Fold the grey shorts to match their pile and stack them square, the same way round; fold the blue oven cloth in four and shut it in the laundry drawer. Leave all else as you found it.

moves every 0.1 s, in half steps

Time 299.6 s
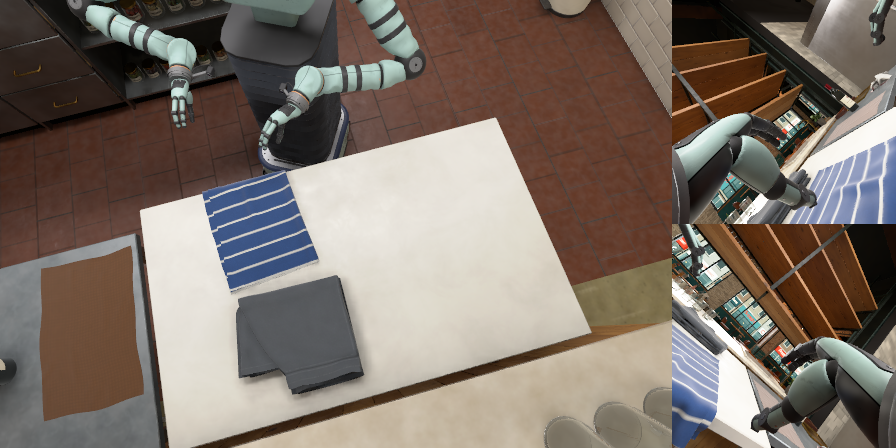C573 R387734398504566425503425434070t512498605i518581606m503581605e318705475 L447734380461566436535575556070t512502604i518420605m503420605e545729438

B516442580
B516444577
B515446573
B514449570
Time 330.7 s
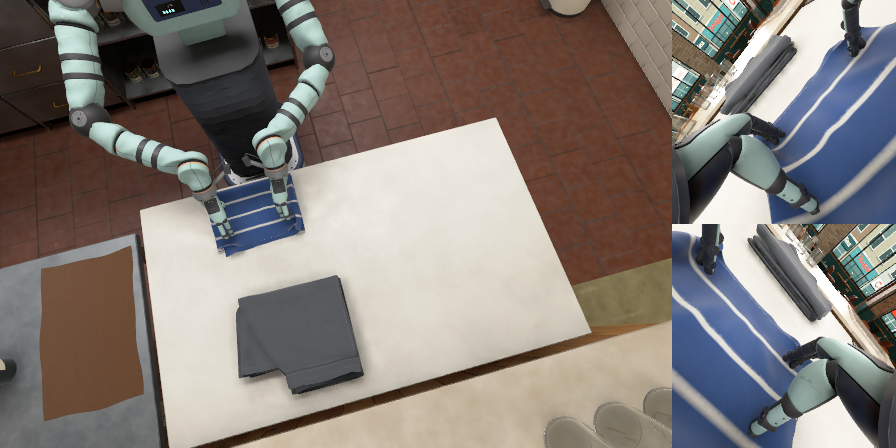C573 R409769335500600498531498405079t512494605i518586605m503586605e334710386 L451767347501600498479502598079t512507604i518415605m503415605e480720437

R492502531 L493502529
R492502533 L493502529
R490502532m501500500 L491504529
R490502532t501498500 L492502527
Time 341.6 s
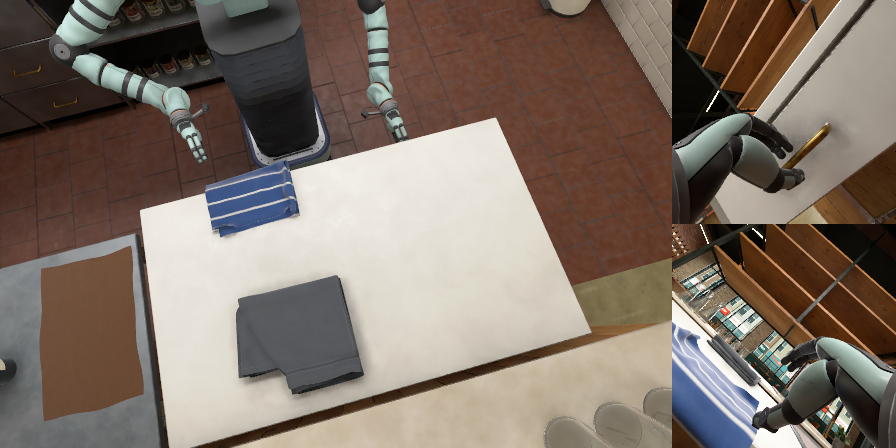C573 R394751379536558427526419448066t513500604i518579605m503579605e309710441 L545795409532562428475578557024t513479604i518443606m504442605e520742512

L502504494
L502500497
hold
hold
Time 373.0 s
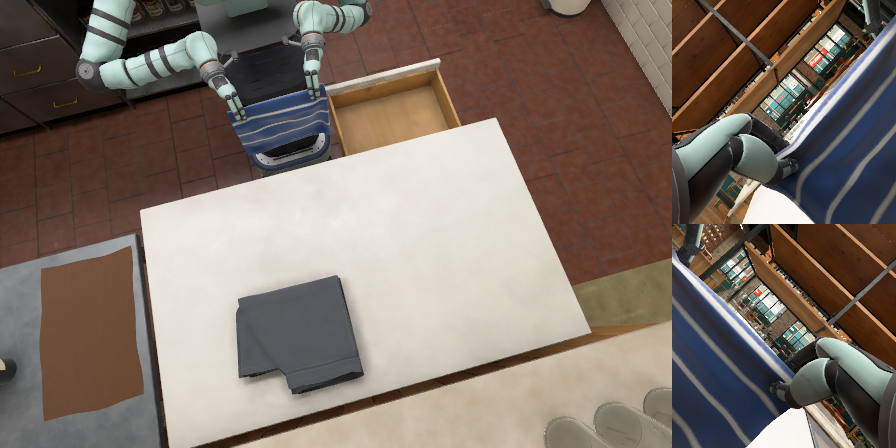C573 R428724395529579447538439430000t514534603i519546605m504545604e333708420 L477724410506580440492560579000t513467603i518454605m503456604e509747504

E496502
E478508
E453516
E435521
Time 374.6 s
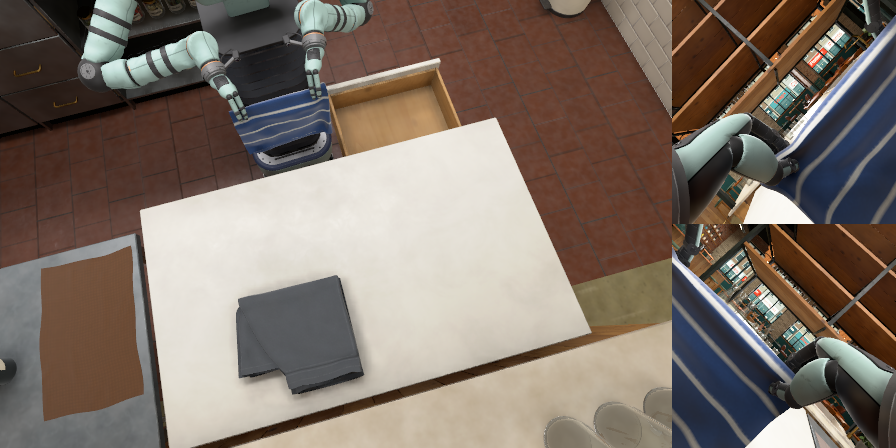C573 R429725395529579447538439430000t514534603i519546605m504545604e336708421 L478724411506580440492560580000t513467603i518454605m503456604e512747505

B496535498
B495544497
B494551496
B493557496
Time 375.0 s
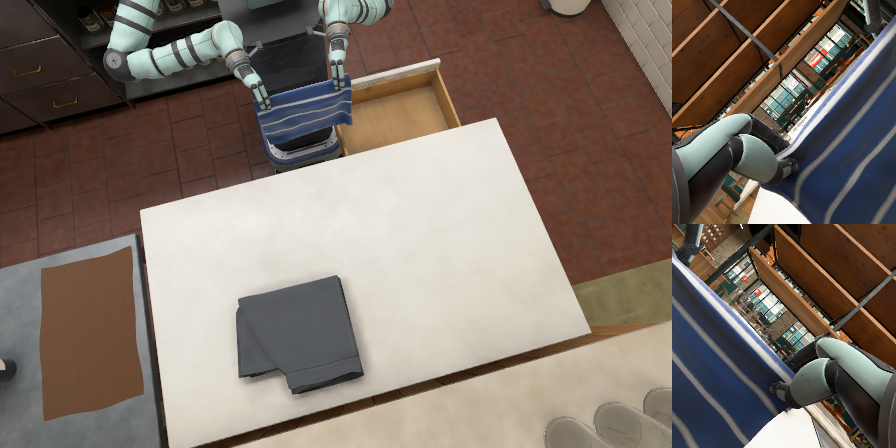C573 R447724403529579446537439430000t514534603i519546605m504545604e353709429 L497724419505580440493560579000t513467603i518454605m503456604e529746512

B492562496
B492565496
B492566496
B492566496
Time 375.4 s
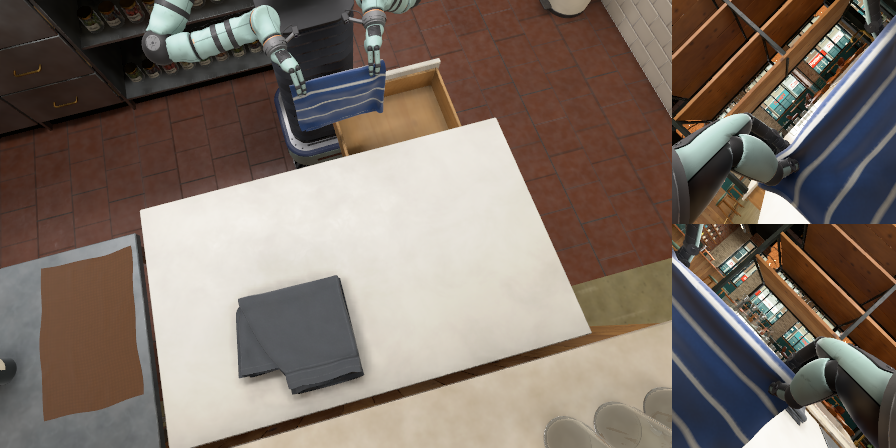C573 R472724415528579446537439430000t514534603i519546605m504545604e377708442 L521724429505580440494560580000t513467603i518454605m503456604e555747522

B492565496
B493562496
B493557496
B494551496
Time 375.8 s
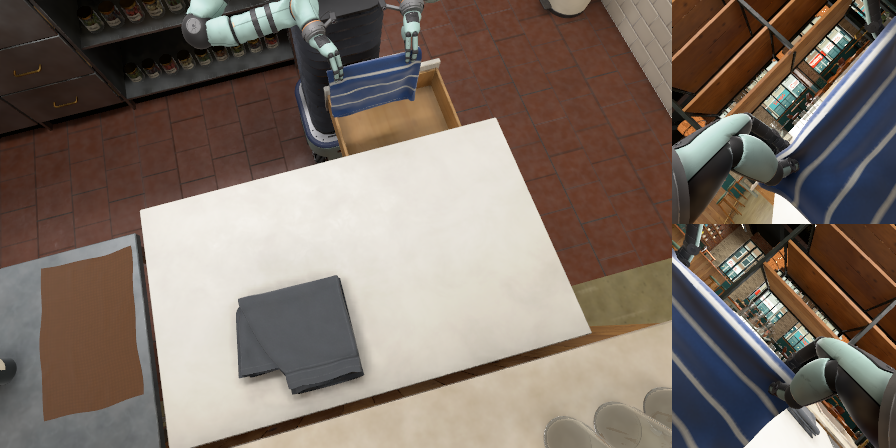C573 R496724425527579446536439429000t514534603i519546605m504545604e401708454 L546724439504580440495560580000t513467603i518454605m503456604e580747531

B495544497
B496535498
B497526498
B498517499
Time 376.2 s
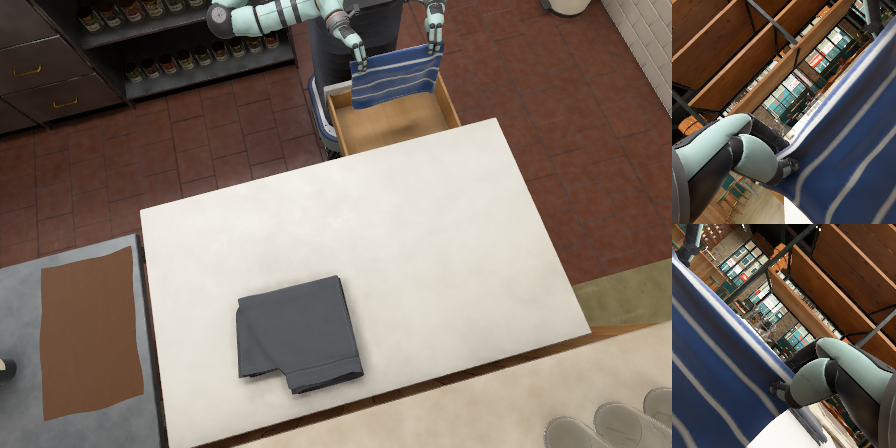C573 R510724431527579445535439429000t514534603i519546605m504545604e416708460 L560724444503580440495560580000t513467603i518454605m503456604e595747536

hold
hold
hold
hold
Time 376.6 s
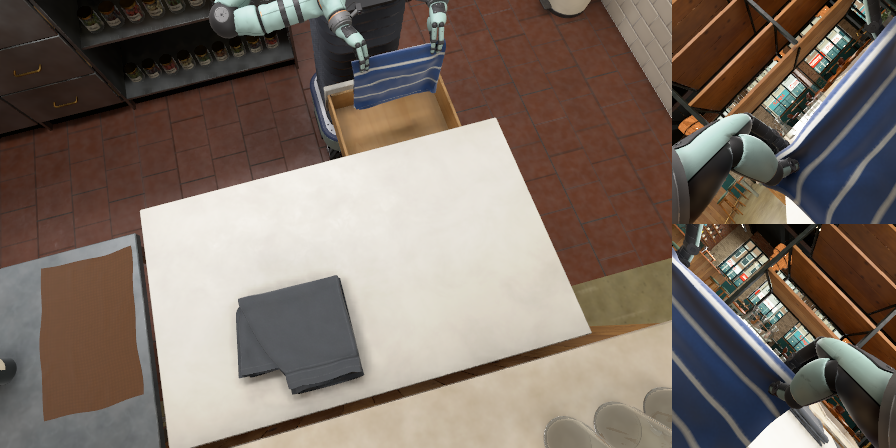C573 R511724432527579446535439429000t514534603i519546605m504545604e417708461 L561724445503580440495560580000t513467603i518454605m503456604e597747537

hold
hold
hold
hold
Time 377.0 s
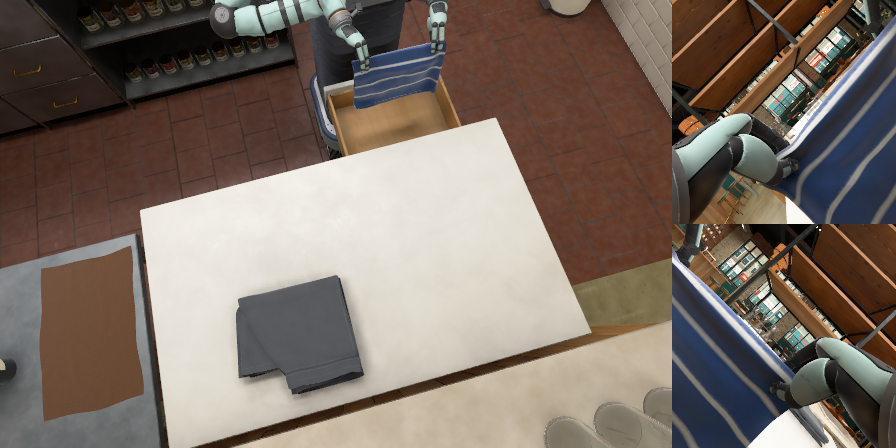C573 R512724432527579445535439429000t514534603i519546605m504545604e417708461 L562724445503580440495560580000t513467603i518454605m503456604e597747537

hold
R498506508504502501500 L498506508504498501500
R500516515507502504500 L500516515506498500500
R502520517507502504500 L500520516508498500500
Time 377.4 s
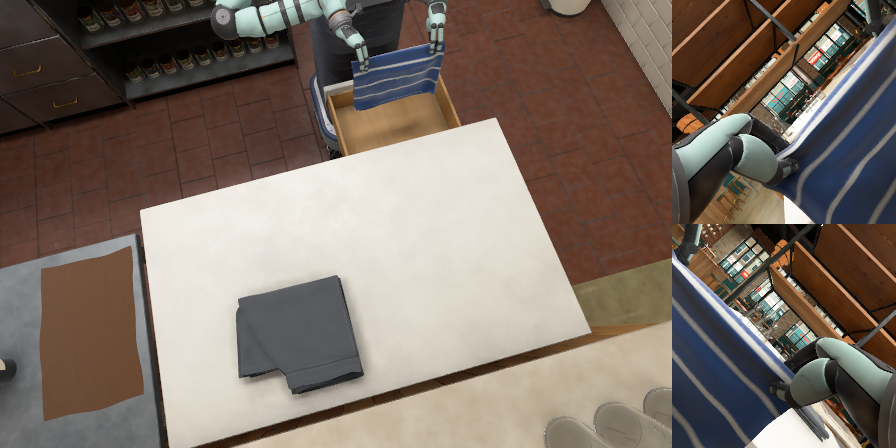C573 R511726433525581447535442427000t514534603i519546605m504545604e418710461 L561726446504581442495558581000t513467603i518454605m503456604e596747539

R502522517509502505500 L502524517510496501500
R500526516509502505500 L500526516510496501500
R500528516509502505500 L500528516510498501500
R500530516511504505500e509514505 L500530516512498501500
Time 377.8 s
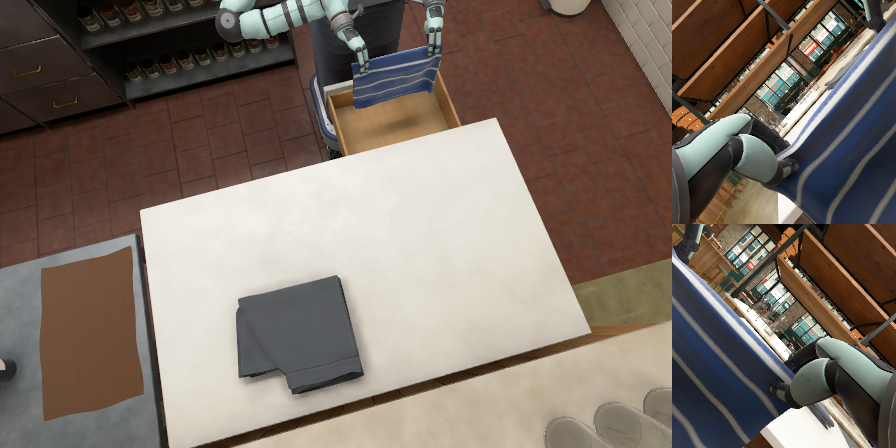C573 R511732436522585452536447423000t514534603i519546605m504545604e420714463 L561732450504585447493553585000t513467603i518454605m503456604e594749542

R500530516511504505500e507512504 L500532516512496501500
R500532516511502505500e504514507 L500534516512496501500
R499536518511500505500e504516507 L500534516512498501500
R498538516511500505500e502514507 L498538516512500501500
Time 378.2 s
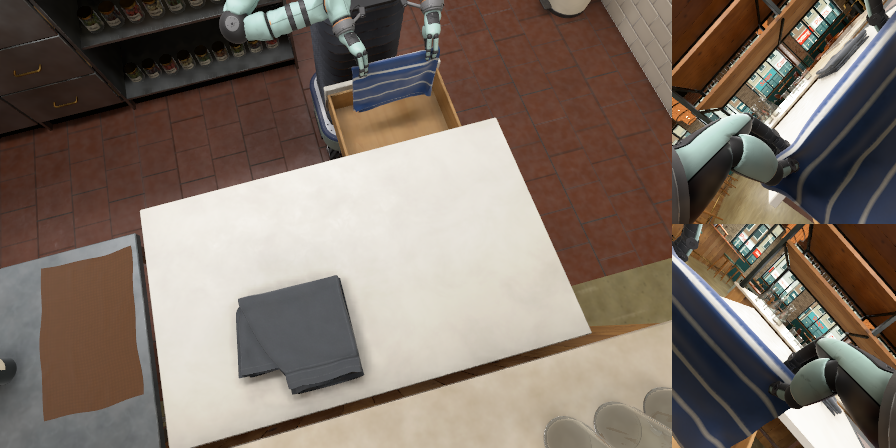C573 R511741440518590460536456418000t514534603i519546605m504545604e421717464 L561741453505590457490544589000t513467603i518454605m503456604e592750547

R496540514511500505500e500512508 L496540514512500501500
R496542514513500506500e500510508 L496542514514500502500
R496546515513500506500e500510508 L496544515514500502500
R496546514513500506500e500510506 L496546514514500502500
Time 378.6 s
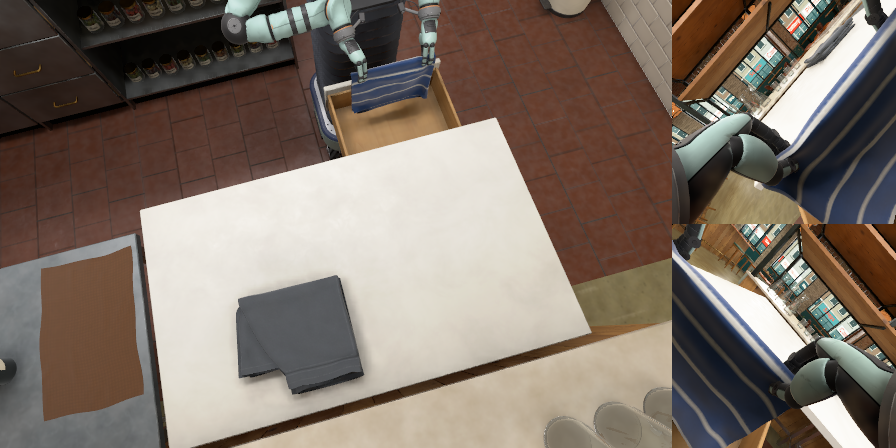C573 R511751443514594468538465414000t514534603i519546605m504545604e421720466 L560751456504594466490534593000t513467603i518455605m503456604e592750550

R497546512513500506500e502508507 L497548512512500501500
R498546508509500505500e502508507 L500546508510500501500
R499542502508500502500e503506503 L501542502508500500500
R504540486506500502500e507502498 L504542486506500500500
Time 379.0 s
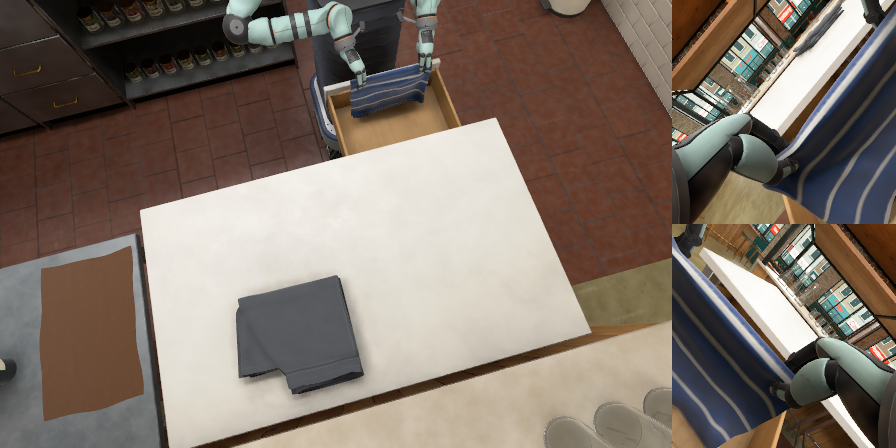C573 R510762445511596476539473412000t514534603i519546605m504545604e422722468 L560762458503596473489527596000t513467603i518455605m503456604e592750553

R508538471e511496490 L508538471
R510536463502500501500 L512534464502500501500
R510534461 L512536464
R510530461 L510532463
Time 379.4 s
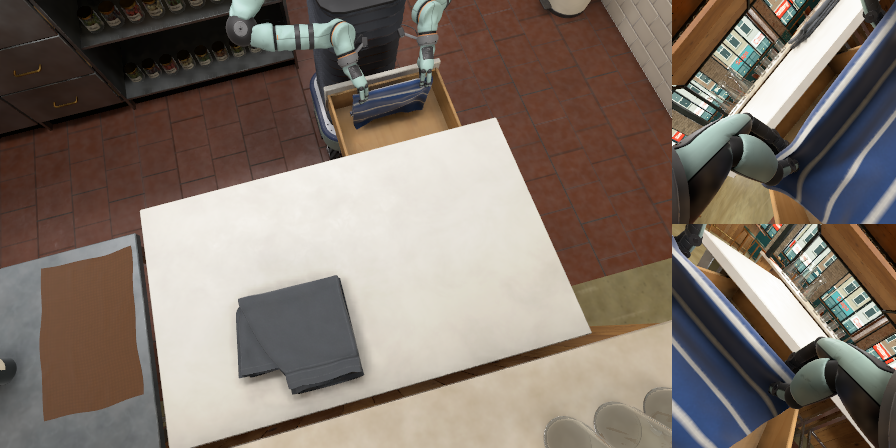C573 R512771437510597477539475411000t514534603i519546605m504545604e425722466 L562771450503597476489524596000t513467603i518454605m503456604e593749548

R510530463 L510530463e510492470
R510530463 L510530463
R510528463 L512530464
R510528463 L510528463
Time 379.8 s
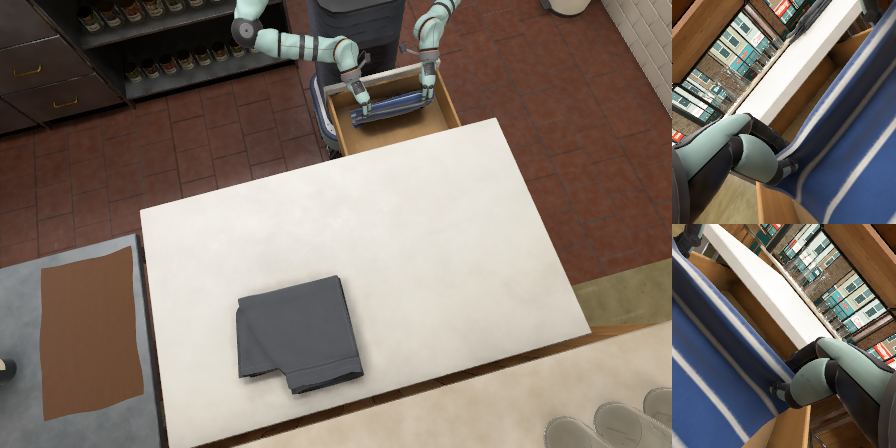C573 R515779429510597478539475411000t514534603i519546605m504545604e429722464 L564779442503597476489524596000t513467603i518454605m503456604e595748541

R508526463 L510526463
R509526465e524496488 L509526465
R509526467 L509526467
R508524469 L508524469
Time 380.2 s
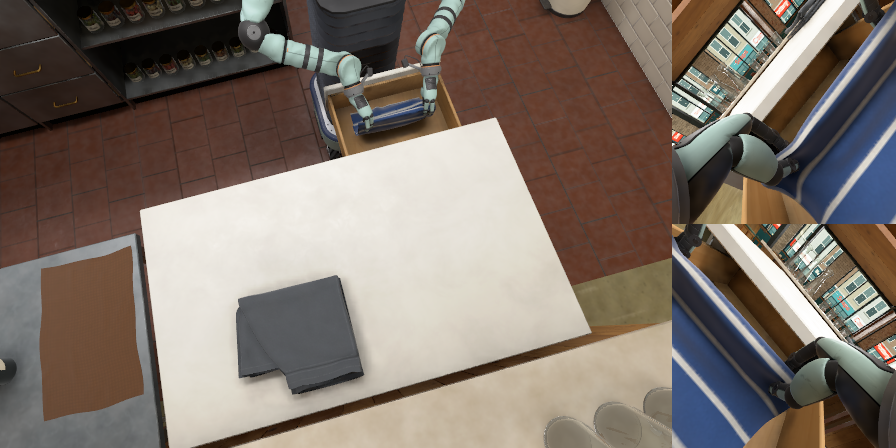C573 R517786421510597477539475411000t514534603i519546605m504545604e434722462 L566786434503597476489524596000t513467603i518454605m503456604e594747535

R508522471 L508524471
R508524471 L507524473
R507524473 L507522473498500499500
R506522477498500499500 L507522475
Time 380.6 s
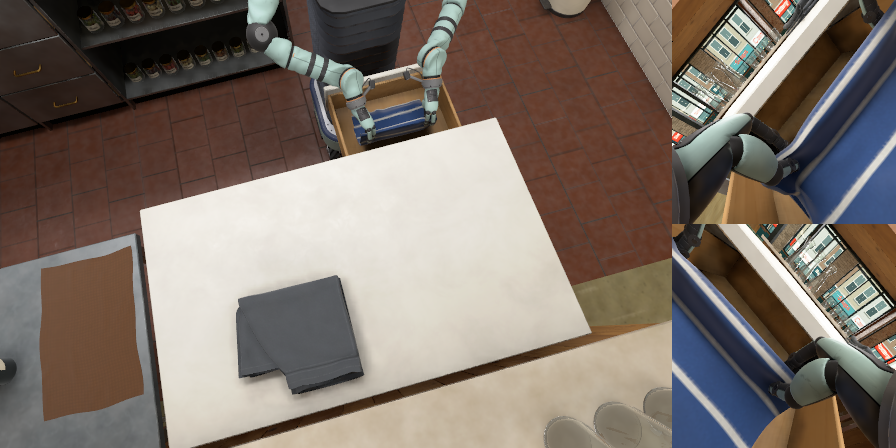C573 R519792414510597478539475411000t514534603i519546605m504545604e439723462 L568792427503597475489525596000t513467603i518454605m503456604e593746529

R504518476 L508520477498500499500
R506518479498500499500 L508518479
R505516481 L505518481498500499500
R505516483498500499500 L505516483
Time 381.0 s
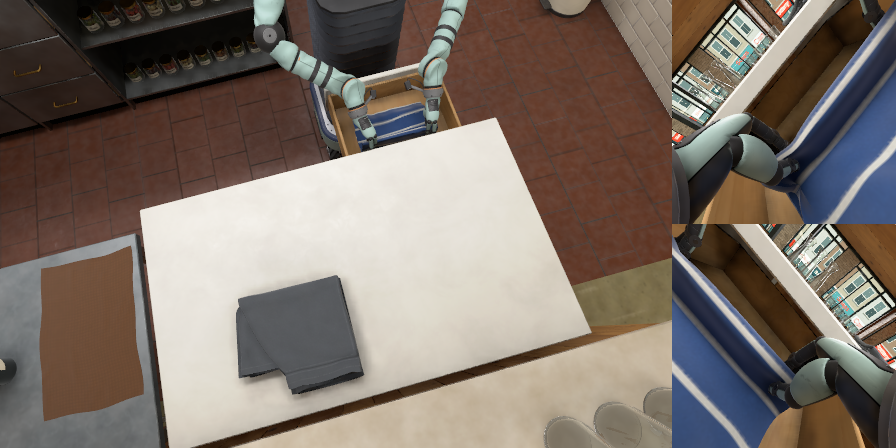C573 R520797409511597477539474412000t514534603i519546605m504545604e444725462 L569797422503597474489526596000t513467603i518454605m503456604e591745524

R502512484 L506512485498500499500
R502506492 L504506493
hold
L499496502
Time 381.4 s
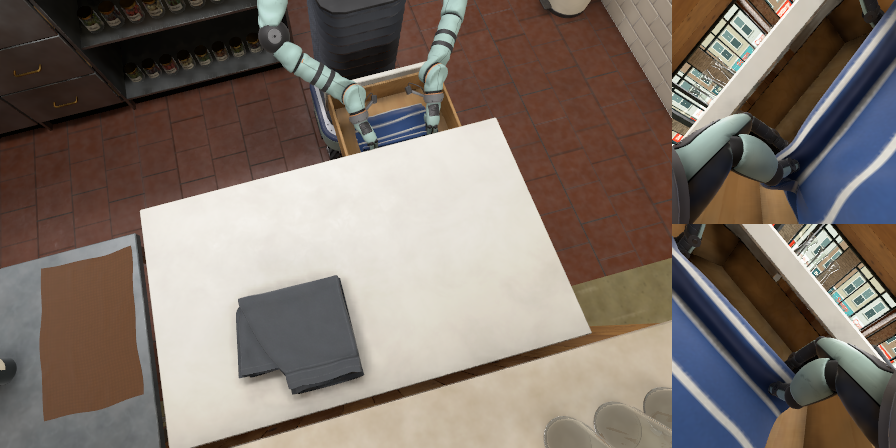C573 R521799406511596476539474412000t514534603i519546605m504545604e447726462 L570799420503596474489526596000t513467603i518454605m503456604e590744522

hold
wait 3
R498498499 L498496499
hold
hold
